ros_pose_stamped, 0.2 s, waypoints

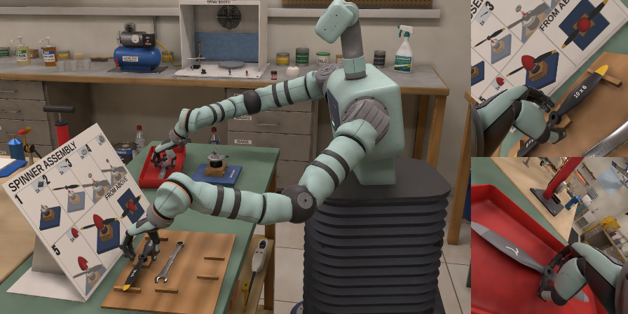R 680 -127 5, 0 0 -100, 97 -22 0, 9, tips 14 24 90, 15 53 91, 6 38 53. L 648 464 29, 0 0 -100, -99 14 0, 40, tips 13 -13 104, 20 -66 105, 6 -65 105. Base. Camera 416 1499 683, 1 -93 -36, -100 -1 -1
right_pose: {position: {x: 0.6801, y: -0.1275, z: 0.0046}, orientation: {x: 0.782, y: 0.623, z: 0.000, w: 0.003}}
right_gripper: {position: 0.0087}
right_thumb: {thumb_x: 0.0144, thumb_y: 0.0239, thumb_z: 0.0905}
right_index: {index_x: 0.0148, index_y: 0.0527, index_z: 0.0915}
right_middle: {middle_x: 0.0055, middle_y: 0.0378, middle_z: 0.0528}
left_pose: {position: {x: 0.6483, y: 0.4641, z: 0.0289}, orientation: {x: -0.657, y: 0.754, z: -0.002, w: 0.001}}
left_gripper: {position: 0.0398}
left_thumb: {thumb_x: 0.0126, thumb_y: -0.0132, thumb_z: 0.1043}
left_index: {index_x: 0.0196, index_y: -0.0661, index_z: 0.1055}
left_middle: {middle_x: 0.0055, middle_y: -0.0652, middle_z: 0.1054}
base: {forward: 0.0000, left: 0.0000, turn_left: 0.000}

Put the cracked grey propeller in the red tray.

right_pose: {position: {x: 0.6800, y: -0.1277, z: 0.0045}, orientation: {x: 0.782, y: 0.623, z: 0.000, w: 0.003}}
right_gripper: {position: 0.0000}
right_thumb: {thumb_x: 0.0147, thumb_y: 0.0282, thumb_z: 0.0886}
right_index: {index_x: 0.0158, index_y: 0.0472, index_z: 0.0895}
right_middle: {middle_x: 0.0055, middle_y: 0.0378, middle_z: 0.0527}
left_pose: {position: {x: 0.6483, y: 0.4640, z: 0.0289}, orientation: {x: -0.657, y: 0.754, z: -0.002, w: 0.000}}
left_gripper: {position: 0.0379}
left_thumb: {thumb_x: 0.0126, thumb_y: -0.0156, thumb_z: 0.1044}
left_index: {index_x: 0.0196, index_y: -0.0635, index_z: 0.1055}
left_middle: {middle_x: 0.0055, middle_y: -0.0628, middle_z: 0.1054}
base: {forward: 0.0001, left: 0.0000, turn_left: 0.000}
